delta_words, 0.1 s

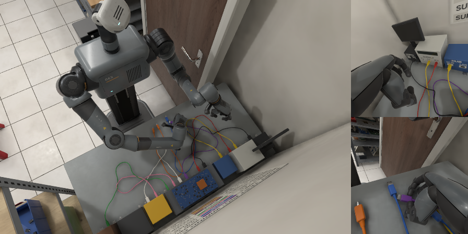R 90 1340 470, -24 97 6, 43 5 90, 3, tips 16 32 107, 25 58 109, 6 44 66, -13 40 59. L 317 1134 436, -4 99 -13, -99 -3 12, 13, tips 17 -26 108, 26 -66 109, 6 -44 75, -13 -40 67. Base. Camera 1342, 7 93 36, 100 -7 0

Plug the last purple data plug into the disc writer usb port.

R left 6 up 16 near 7 tipaway 2 ccw 4 close 3t505523486i498478483m500500497r500501498 L right 0t500500500i500500500m500500499r500500499 B500500500
